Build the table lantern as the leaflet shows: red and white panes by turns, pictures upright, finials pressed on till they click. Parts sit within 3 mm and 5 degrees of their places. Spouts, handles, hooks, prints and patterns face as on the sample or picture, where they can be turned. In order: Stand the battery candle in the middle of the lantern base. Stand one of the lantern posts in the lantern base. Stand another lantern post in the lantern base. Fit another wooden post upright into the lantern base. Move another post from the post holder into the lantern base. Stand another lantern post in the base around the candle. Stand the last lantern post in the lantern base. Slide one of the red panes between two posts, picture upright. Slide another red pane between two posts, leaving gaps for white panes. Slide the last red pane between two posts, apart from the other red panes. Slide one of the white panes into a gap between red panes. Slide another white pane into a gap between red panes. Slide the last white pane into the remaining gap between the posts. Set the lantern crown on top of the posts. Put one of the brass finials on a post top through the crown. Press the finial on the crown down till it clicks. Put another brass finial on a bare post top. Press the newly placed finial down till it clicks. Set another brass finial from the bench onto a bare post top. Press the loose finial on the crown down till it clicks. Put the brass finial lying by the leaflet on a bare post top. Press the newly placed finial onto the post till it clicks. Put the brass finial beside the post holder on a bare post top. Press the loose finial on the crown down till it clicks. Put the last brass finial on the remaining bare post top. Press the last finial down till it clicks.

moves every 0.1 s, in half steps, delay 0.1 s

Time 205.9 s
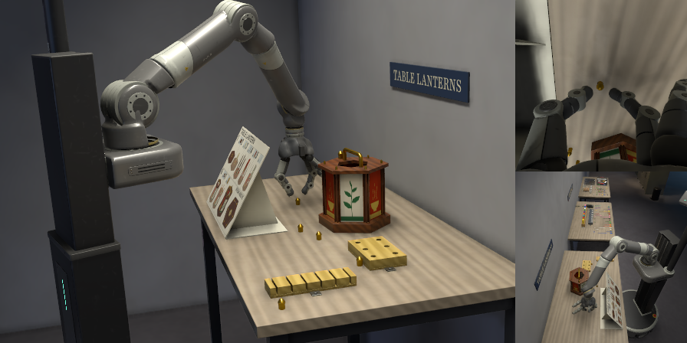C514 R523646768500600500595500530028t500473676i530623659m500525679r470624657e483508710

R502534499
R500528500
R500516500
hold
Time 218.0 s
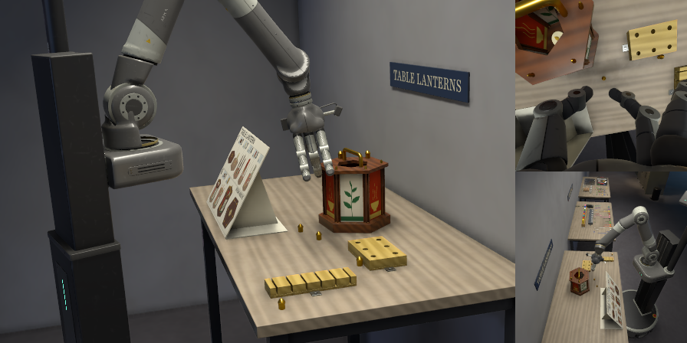C514 R532611681519598499494500400027t500473676i530625657m500524678r470624657e458468673

R495604491500504500500
R498606494500502500500
R500596497
R499580498500502497500
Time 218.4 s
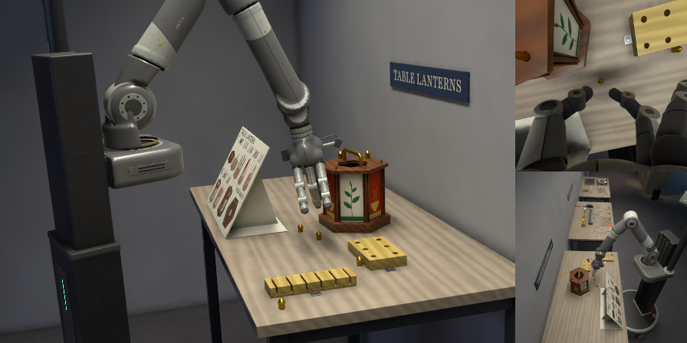C514 R531634679518598498491500400027t500473676i530625657m500524678r470624657e475480677

R498556501
R498532501
R500514500
hold
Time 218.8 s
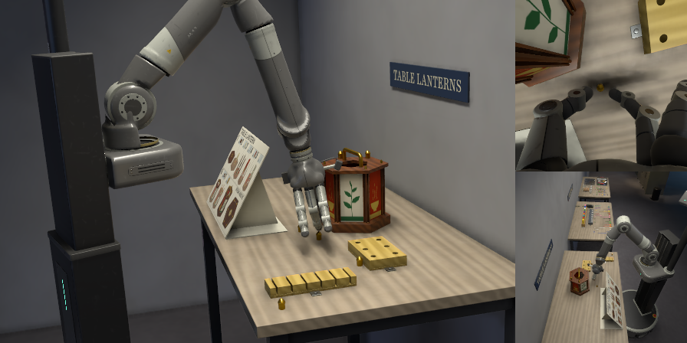C514 R531645679519598498490500400027t500473676i530625657m500524678r470624657e481485678

hold
hold
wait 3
R500514500
R500528500
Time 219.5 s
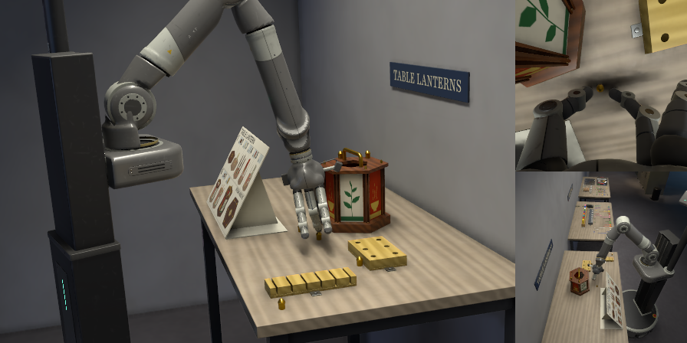C514 R531645679519598498490500400027t500473676i530625657m500524678r470624657e481486678

R502532499
R500528500
R500516500
hold
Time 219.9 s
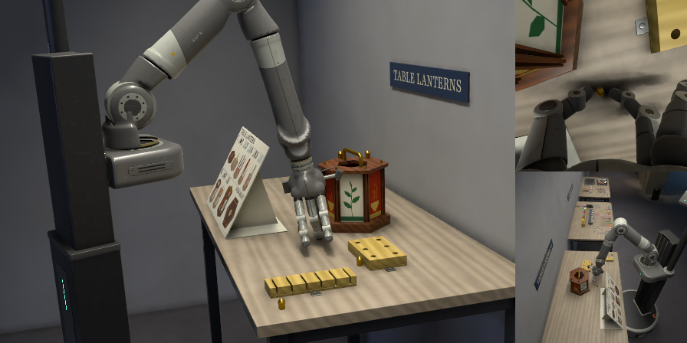C514 R531652679519598498490500400027t500473676i530625657m500524678r470624657e485491679

hold
hold
R500500500t500505500m500494500
hold
Rt500505500m500494500
